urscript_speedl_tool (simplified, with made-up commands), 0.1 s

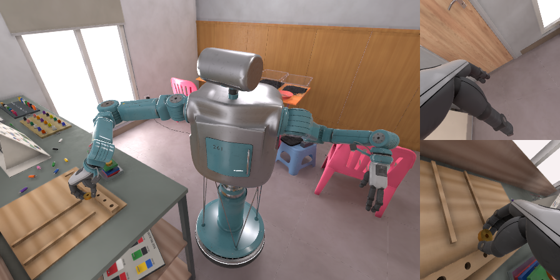R -478 610 543, -1 100 0, -100 -1 -3, 23, tips 15 27 124, 24 66 125, 6 65 125. L 585 627 537, 0 100 0, 31 0 95, 96, tips 15 12 123, 21 -106 124, 4 -106 125. Base. Camera 676, -1 56 83, 100 1 0

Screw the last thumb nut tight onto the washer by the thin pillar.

right: speedl(in_tool([-0.125, 0.040, -0.037, -0.04, -0.01, -0.68]), a=5)
right: rq_move(236)
right: set_thumb([0.000, 0.010, 0.000])
right: set_index([0.000, 0.000, 0.000])
right: set_middle([0.000, 0.000, 0.000])
left: speedl(in_tool([0.000, 0.000, 0.000, 0.00, 0.00, 0.00]), a=5)
left: rq_move(0)
left: set_thumb([0.000, 0.000, 0.000])
left: set_index([0.000, 0.000, 0.000])
left: set_middle([0.000, 0.000, 0.000])
set_base([0.000, 0.000, 0.00])
